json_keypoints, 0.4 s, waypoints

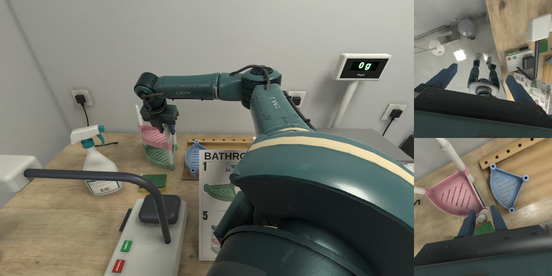R 512 -505 194, 13 -37 -92, -95 -33 -1, 34. L 403 106 516, 0 0 -100, 0 -100 0, 110. Base. Head -58 34. Camera 76 -75 568, 43 -70 -57, -85 -52 0
{"right": {"points": [496.0, -461.6, 304.5, 537.2, -496.7, 194.1, 486.4, -514.2, 193.8]}, "left": {"points": [402.9, 106.2, 636.3, 402.9, 41.1, 516.3, 402.9, 171.1, 516.2]}, "base": [0.0, 0.0, 0.000], "head": [-1.020, 0.601]}

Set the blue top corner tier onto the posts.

{"right": {"points": [491.2, -451.2, 354.8, 532.2, -486.7, 244.4, 481.2, -503.7, 244.0]}, "left": {"points": [402.8, 106.1, 636.3, 402.8, 41.2, 516.3, 402.8, 171.2, 516.3]}, "head": [-1.018, 0.601]}
